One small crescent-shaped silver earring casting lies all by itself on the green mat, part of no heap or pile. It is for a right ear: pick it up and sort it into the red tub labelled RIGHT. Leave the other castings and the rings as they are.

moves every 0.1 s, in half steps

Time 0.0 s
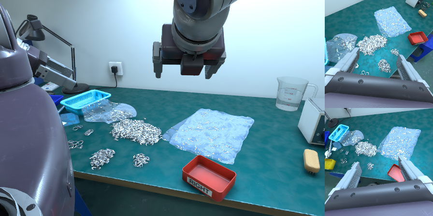C526 R510531356497564576600504501094e485436284 L430547398568564537542507410094e398442366

R501498499 L501498499
R504500496500502500500 L507504507497492500500
R511500491500504500500 L517512520490482502500
R520500488500506500500 L534522536483468503500e538504524
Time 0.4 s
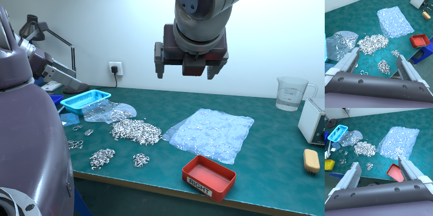C526 R512531354498564576600504499094e486436284 L433549401564566539550503414094e400442367

R524498487500506500500 L549532550476454502500e560506533
R528500486500508500500 L554540556470444502500e575510535
R531500483500510500500e503502497 L556542560469440503460e587512526
R535498478500512500500e511496494 L556542563468440505460
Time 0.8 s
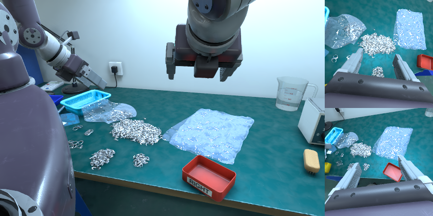C526 R518531351503564576600504493094e487436282 L445558414545577546580488442061e415445375

R539498474500512500500e511496494 L557544564466440503464
R536500474500512500500e508500491 L553540557470444505500
R531500477500512500500e504502490 L544536546475454506500
R528498477500510500500 L539532541477460506500
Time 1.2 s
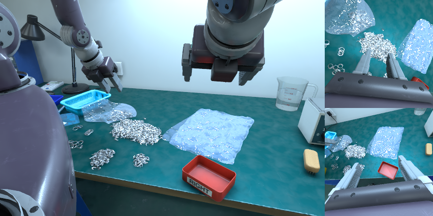C526 R526531346510564576599504484094e489436280 L456567426526588541596482479040e431450382

R529498476500510500500 L537532542477460506500
R529498473500512500500 L536532541477458509500
R531498471499512499500 L537534542477458512500
R534500471499512499500e503500494 L542546555482464513500e551566553
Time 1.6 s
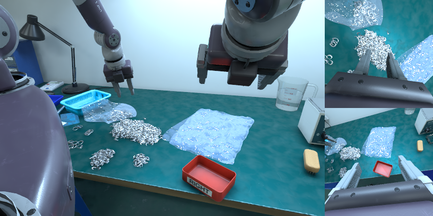C526 R533531340516564575597504476094e490436278 L465575436508595530599488512040e436465379

R535500470500514500500e504500496 L546562565490474513500e560576567
R532500470500514500500 L546574567497484511500
R528498471500512500500 L543578565503494508500
R522498471500510500500 L532576556506500508500
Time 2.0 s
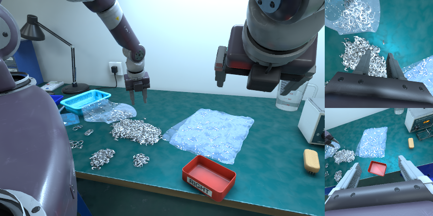C526 R540531335523564573594504467094e491436276 L474591450497596527598497522040e448483393

R518498476500508500500 L519572544507502507500
R515498479500506500500 L509560531506500506500
R513498481500506500500 L503544520506500503500
R507500487 L502524510
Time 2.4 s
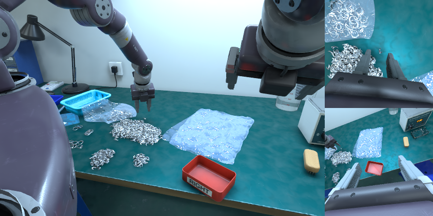C526 R543531331526564572593504462094e492436274 L476603456493595530598500522040e453498399

hold
R500498497
hold
hold
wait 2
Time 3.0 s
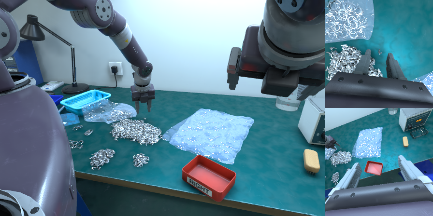C526 R543531330526564572593504462094e492436274 L477604457494595531598500521040e453499399

R497498497 L497496497
hold
hold
hold
L502512510500502500500
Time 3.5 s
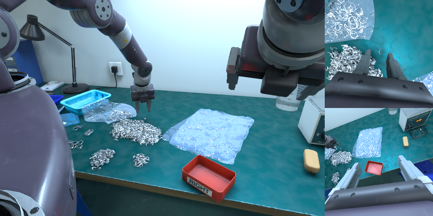C526 R543531330526564572593504462094e492436274 L476603456494595531598500521040e453499399

L504526518500502500488
L503534517500502500500
L502534513500502500492
L500526506
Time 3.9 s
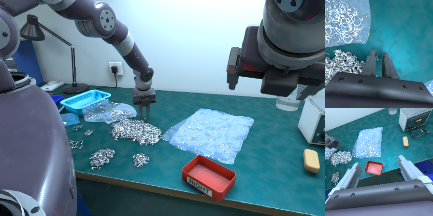C526 R543531331526564572593504462094e492436274 L477610460494595530598500520020e454507402

L500518500
R499498496 L500512500
L499508499
hold
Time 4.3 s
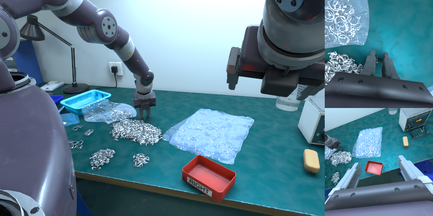C526 R543531330526564572593504462094e492436274 L477614461494595530598500520020e454510402

L500500497
hold
hold
L500500497500500500491
hold
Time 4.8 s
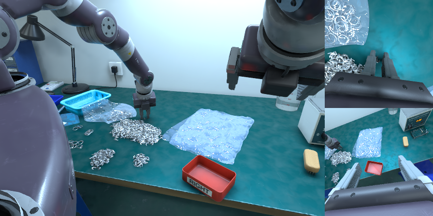C526 R543531330526564572593504462094e492436274 L478614461494595531598500520012e454510402

L499500499500500500495
hold
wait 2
L499496499500500500496
L497488497
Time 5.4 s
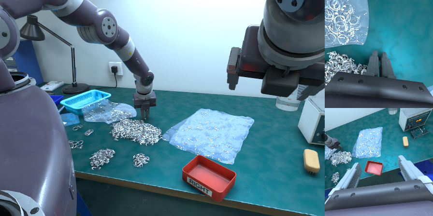C526 R543531330526564572593504462094e492436274 L478614460494595531598500520010e454510402

L499476499
L500462497
L503454494
L504450490e498464487
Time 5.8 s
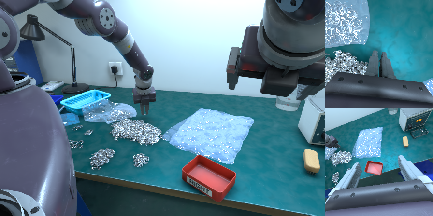C526 R543531330526564572593504462094e492436274 L478607460494595531598499520010e453503401

L503462491
L500480494
hold
hold
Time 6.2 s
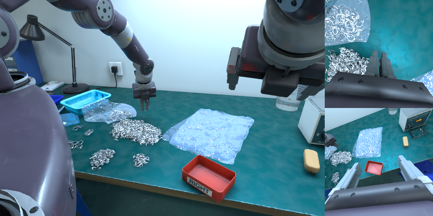C526 R543531330526564572593504462094e492436274 L478602459494595531598500520010e453500400

hold
L517494489500508500500
L535488476501516501500
L553484457501522501500
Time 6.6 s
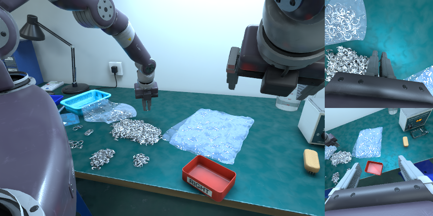C526 R543531330526564572593504462094e492436274 L482601457495595531599500514010e455499398

L567480443500528500500
L573480429499534499500
L574484419499538499500
L570486412499540499500
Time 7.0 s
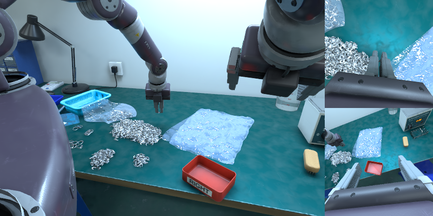C526 R543531330526564572593504462094e492436274 L497598443503595532599500490010e461493390

L565486407499538499500
L561488403499538499500
Re503500503 L557492402497538500500e521486450
L553494398497540500500
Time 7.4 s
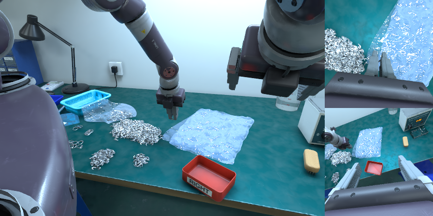C526 R543531330526564572593504462094e492436274 L511596422512595530593500462010e466489379

L550494398499540499500
L546496396499538499500
L541500392497538500500
L538502392497538500500
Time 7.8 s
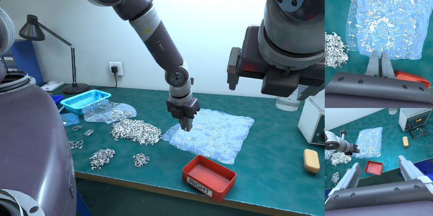C526 R543531330526564572593504462094e493436274 L521595400520595525578500437010e470486368

L536502392499538499500
L530506389499540499500
L524508389499538499500e522496452
L519510398497536500500e526496456
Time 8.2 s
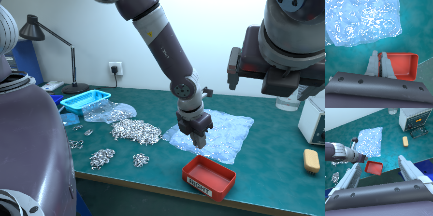C526 R543531330526564572593504462094e493435274 L528596377526595519557500418010e474485357

L515512411497532500500e521500462
L508512429499524499500e514506469
L502508449499518499500e507506476
L498504473e506504489
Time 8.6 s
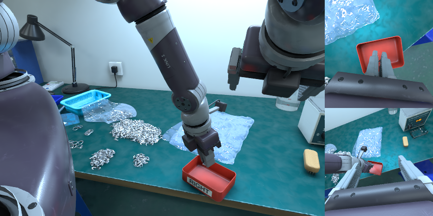C526 R543531330526564572593504462094e493435275 L531599361529595513541500409010e476486350

hold
hold
Re489508497 Le503500503
hold
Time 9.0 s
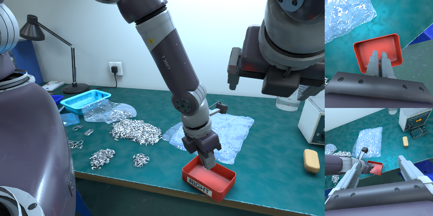C526 R543531330526564572593504462094e493436274 L531599360529595512540500408010e477486350

hold
L504518501
L509542503
L507550504
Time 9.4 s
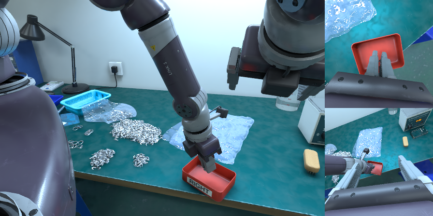C526 R543531330526564572593504462094e492436274 L532604360529595512540500408010e478490350

L506546503
L501536501
L500524500
L499510501
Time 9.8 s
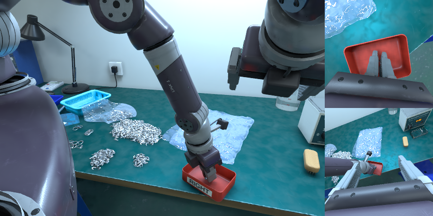C526 R543531330526564572593504462094e492436274 L533612361529595512540500408010e480498351

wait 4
L499498499500500500518
hold
L497500500
hold
